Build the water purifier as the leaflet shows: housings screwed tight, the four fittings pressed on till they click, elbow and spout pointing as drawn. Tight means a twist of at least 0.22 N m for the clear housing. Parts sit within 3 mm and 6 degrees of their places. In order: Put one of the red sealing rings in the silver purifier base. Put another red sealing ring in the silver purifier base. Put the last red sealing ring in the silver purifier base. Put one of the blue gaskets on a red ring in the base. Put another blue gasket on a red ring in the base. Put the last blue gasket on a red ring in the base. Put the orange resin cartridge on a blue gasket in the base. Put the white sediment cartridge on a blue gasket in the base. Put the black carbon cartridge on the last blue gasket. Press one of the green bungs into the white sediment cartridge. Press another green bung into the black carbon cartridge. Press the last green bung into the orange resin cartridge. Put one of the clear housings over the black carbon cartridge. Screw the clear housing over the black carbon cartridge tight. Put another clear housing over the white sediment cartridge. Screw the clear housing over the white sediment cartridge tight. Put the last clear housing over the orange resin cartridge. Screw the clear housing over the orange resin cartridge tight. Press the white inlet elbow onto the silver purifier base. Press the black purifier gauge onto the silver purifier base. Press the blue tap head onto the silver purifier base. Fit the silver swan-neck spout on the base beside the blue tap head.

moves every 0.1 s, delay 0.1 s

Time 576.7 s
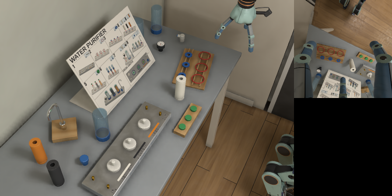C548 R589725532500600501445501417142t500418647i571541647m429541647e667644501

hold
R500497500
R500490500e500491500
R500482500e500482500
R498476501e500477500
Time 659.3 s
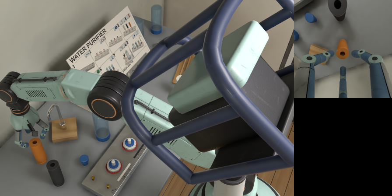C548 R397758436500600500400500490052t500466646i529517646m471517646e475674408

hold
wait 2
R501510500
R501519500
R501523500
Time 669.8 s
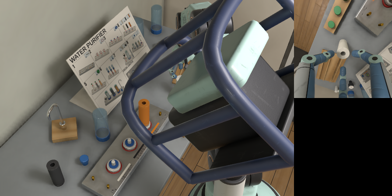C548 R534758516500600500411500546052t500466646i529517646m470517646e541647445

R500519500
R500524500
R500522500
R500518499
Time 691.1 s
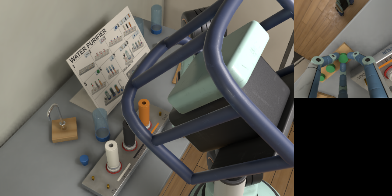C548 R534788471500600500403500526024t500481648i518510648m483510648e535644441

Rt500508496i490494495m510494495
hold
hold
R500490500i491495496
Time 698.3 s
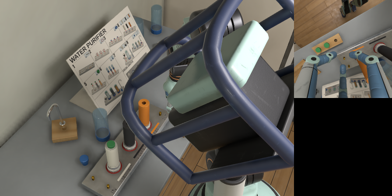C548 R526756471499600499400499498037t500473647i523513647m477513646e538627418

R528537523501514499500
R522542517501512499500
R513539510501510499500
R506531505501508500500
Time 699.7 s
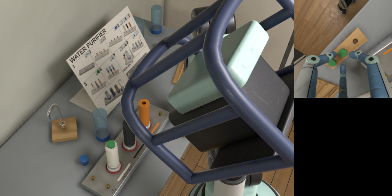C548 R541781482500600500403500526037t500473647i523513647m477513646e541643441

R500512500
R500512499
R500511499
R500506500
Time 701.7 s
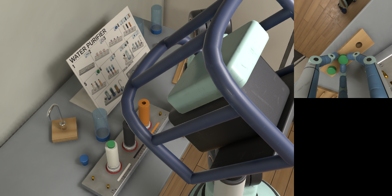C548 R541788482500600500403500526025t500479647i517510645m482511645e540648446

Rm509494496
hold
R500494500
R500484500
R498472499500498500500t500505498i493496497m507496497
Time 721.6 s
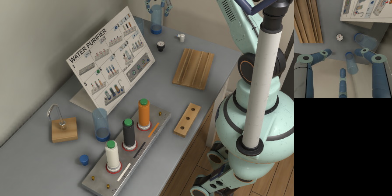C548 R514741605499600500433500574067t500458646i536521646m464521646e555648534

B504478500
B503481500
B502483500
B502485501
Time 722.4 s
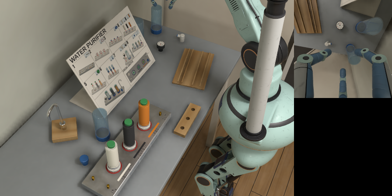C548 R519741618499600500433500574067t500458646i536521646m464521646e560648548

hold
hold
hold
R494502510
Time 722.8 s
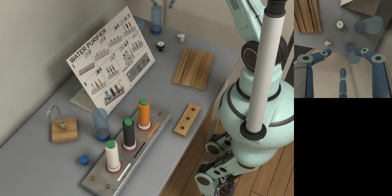C548 R519741618499600500433500574067t500458646i536521646m464521646e560648549

R488505522
R484511531
R483514534
R488518525501501500500
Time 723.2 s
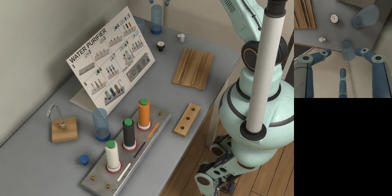C548 R513744628500600499433501574067t500458646i536521646m464521646e557658556

R493520513
R497513504
hold
hold
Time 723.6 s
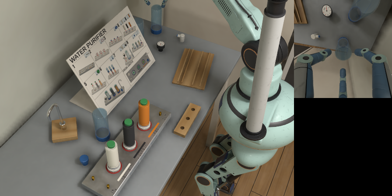C548 R510751634500600500434500575067t500458646i536521646m464521646e554669562

hold
hold
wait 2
R499510501
R499521501
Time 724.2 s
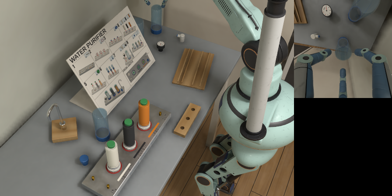C548 R511750634500600500434500575067t500458646i536521646m464521646e554669562

R499525501
R499524500
R500520500
R500515500
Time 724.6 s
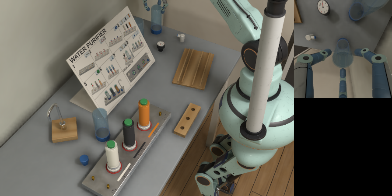C548 R510760634500600500434500575067t500458646i536521646m464521646e553673563

R501509500
R500503500
hold
hold
Rt500512500i490494500m510494500
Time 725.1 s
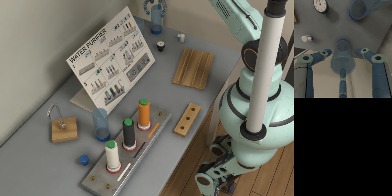C548 R510765634500600500434500575067t500458646i536521646m464521646e553675564

hold
Rt500512500i490494500m510494500
Rt500501500i499499500m501500500
Rt500506498i491495497m508496497
Rt500512495i484490493m515491494
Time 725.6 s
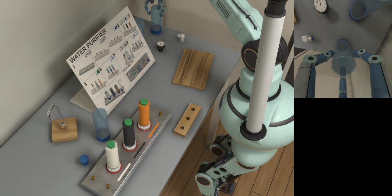C548 R510764634500600500434500575054t500466647i531518647m470518647e553675564

Rt500517494i479488491m520489492
Ri480488492
hold
hold
R500487494500498499500
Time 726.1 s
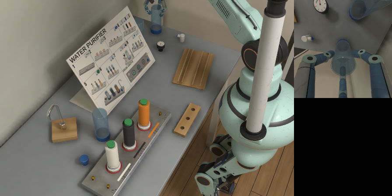C548 R510765634500600500434500575051t500467646i529517646m471517646e553675564

R500474485500496499500
R500471470500494500500
R500475457500492500500
R500480450499491500500
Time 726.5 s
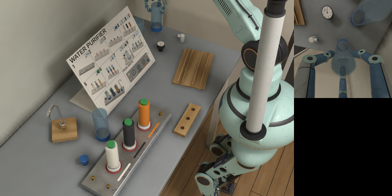C548 R510756627500600500429500571051t500467646i529517646m471517646e554664558

R500483447499491500500
R499485447499491499500
R499485448499490499500
R500484447499489500500
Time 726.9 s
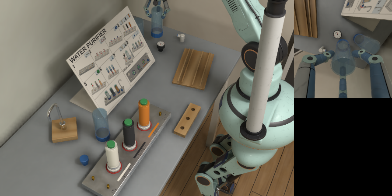C548 R510749605500600501421500561051t500467646i529517646m471517646e556646544

R500484447499489500500i482487493
R499485447499489499500
R498486448499489499500
R497485448499489500500
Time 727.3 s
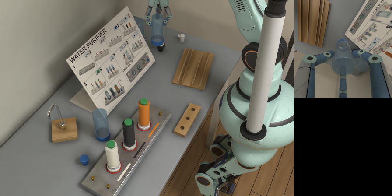C548 R510742581500600501411500547051t500467646i530517646m471517646e560634528

R497484447499488500500
R496484447499488500500
R495485447499488500500
R493485447499488499500
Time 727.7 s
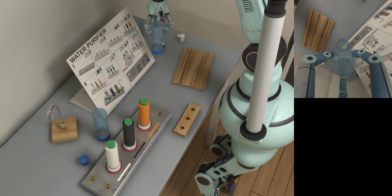C548 R509736558500600501405500530051t500467646i530517646m471517646e567626515

R492485447499488499500
R491485447499488500500
R490485447499488500500
R489485448499488500500
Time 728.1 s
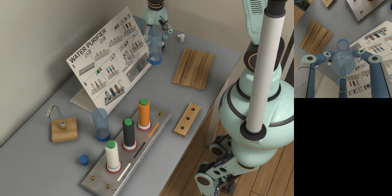C548 R506730535500600501401500512051t500467646i530517646m471517646e573621505

R488485448499488500500
R487485448499488500500i481488492m518489493
R486485448499488500500
R485485449498488500500
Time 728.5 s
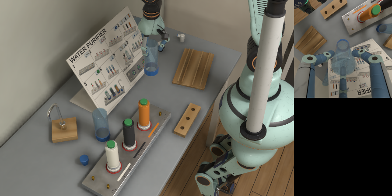C548 R502723512500600501400500494051t500467646i530517646m471517646e576619499

R483485449498489500500
R483486449499489499500
R483486449499489499500
R482485448499489500500
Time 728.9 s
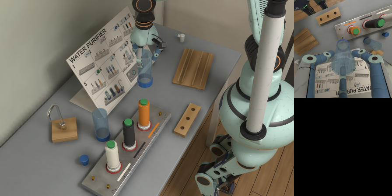C548 R496717490501600501403501477051t500467646i530517646m471517646e574620495

R482486448499490501500
R483488448499490500500
R483490449499490500500
R483497451499491500500
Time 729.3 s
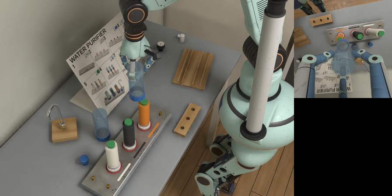C548 R488711468501600501407501462051t500467646i530517646m471517646e567622489

R485505456499493500500
R490514468499494500500
R495519482499496501500
R498513493499498501500
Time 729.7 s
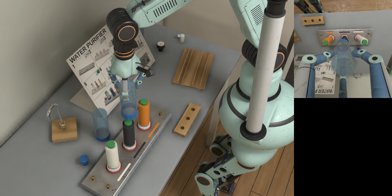C548 R482713449501600500413501452051t500467646i530517646m471517646e558627481

hold
hold
hold
hold
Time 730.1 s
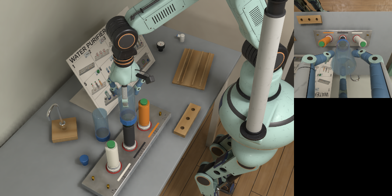C548 R482716447500600500413500450051t500467646i530517646m471517646e557627480

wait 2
R499503501
R498506502501500500500
R498508502i481487492m517488493
R499511500
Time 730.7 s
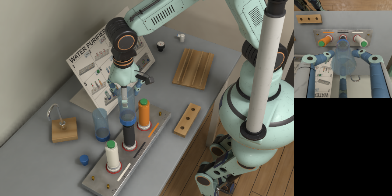C548 R481718448500600500413500450051t500467646i530517646m471517646e556628480

R500517500
R501524500
R500527500
R500527500
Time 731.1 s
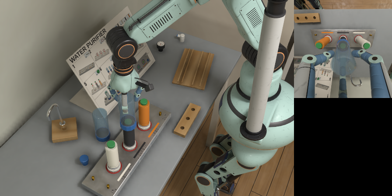C548 R481726448500600501413501450051t500467646i530517646m471516646e554629479

R500527501
R501527501
R500527500
R500527500
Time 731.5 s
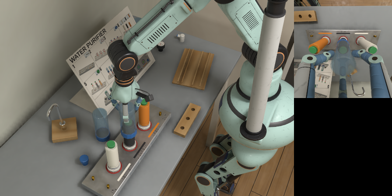C548 R481738448500600500413501450051t500467646i530517646m471516646e550632478

R500527500
R501525500
R501515500
hold
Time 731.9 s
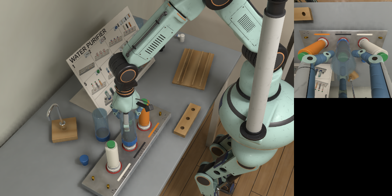C548 R481750448501600500413501450051t500467646i530517646m471516646e545636476

Ri482487492m518490493
hold
hold
hold
hold
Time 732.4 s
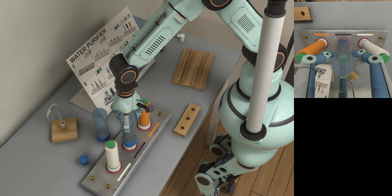C548 R481750448500600500413500450051t500467646i530517646m471517646e544636476

hold
R499502500
R499505499
R500505499
R500503500
R500503501
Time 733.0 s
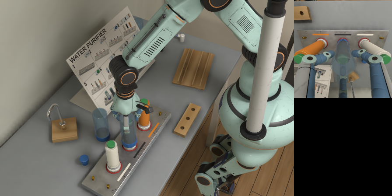C548 R481751448500600500413500450051t500467646i530517646m471517646e544637475

R500505500
R500506500
R500505500
hold
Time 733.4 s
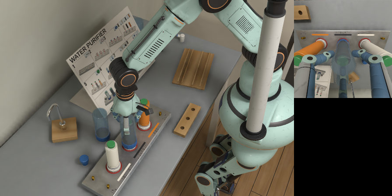C548 R481753448500600500413500450051t500467646i530517646m471517646e543638475

hold
hold
R499500500500521500500
R499500500500542500500
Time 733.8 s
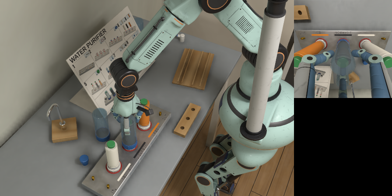C548 R481754448500600500412500453051t500466647i530516646m471516646e542638475

R499500500500549500500
R499500500500549500500
R499500499500550500500
R499500499500550500500
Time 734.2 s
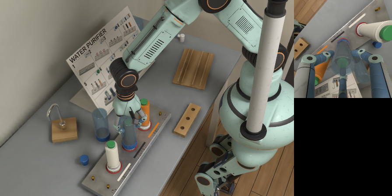C548 R481754448500600500403500524051t500466647i530516646m471516646e542638475

R499500500500549500500
R499500500500549500500
R499500500501549500500i482489493m517489493
R499500500501550500500
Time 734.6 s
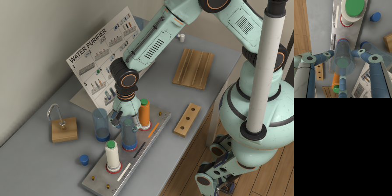C548 R481754448500600500444500583051t500466647i530516646m471516646e542638475

R499500500500550500500
R499500500500550500500
R499500500500549500500
R499500500500549500500
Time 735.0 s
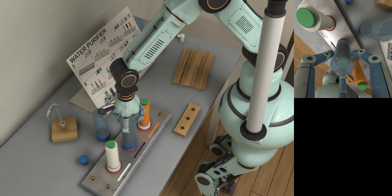C548 R481754448500600500515500599051t500466647i529516646m471516646e542638475

R499500500500550500500
R499500500501547500500
R499500500501529500500
R499500500500510500500
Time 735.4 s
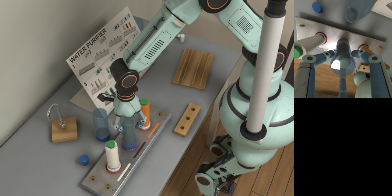C548 R481754448500600500574500567051t500466647i529517646m470516646e542638475

hold
R499500500500501500500
hold
hold
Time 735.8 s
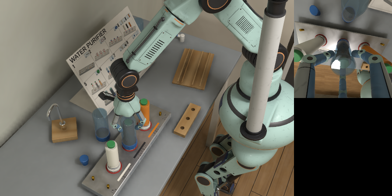C548 R481754448500600500577500564051t500466646i529517646m471516646e542638475

Rt500513496i487490495m513492495
R499500501500499500500t500504499i495496499m505497499
R499500501500498500500t500499500i501500500m499500500
R499500500500494500500t500497500i503501500m498501500
R499500500500476500500t500495500i505502500m497502500
R500500500500457500500t500494500i505502500m497504500
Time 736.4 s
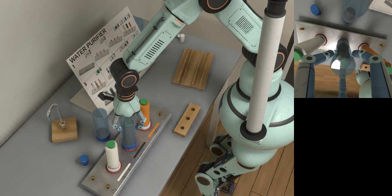C548 R481754448500600500574500568055t500465647i531518646m468517646e542638475

R500500500500449500500t500496500m497504500
R500500500500448500500
R500500500500447500500m499501500
R500500500499447500500
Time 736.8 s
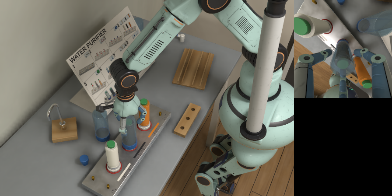C548 R481754448500600500512500599065t500459647i535520646m465521646e542638475

R500500500499447500500m501499500
R500500501500447500500
R500500500500448500500
R500500500500448500500
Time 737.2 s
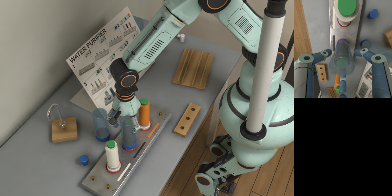C548 R481754448500600500436500577065t500459647i535520646m465520646e542638475

R500500500500447500500
R500500500500447500500
R500500500500448500500
R500500500500447500500
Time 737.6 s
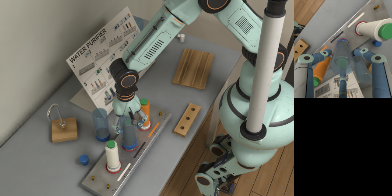C548 R481754448500600500400500508065t500459647i535520646m465520646e542638475

R500500500500447500500
R500500500500447500500
R500500500500447500500
R500500500500447500500
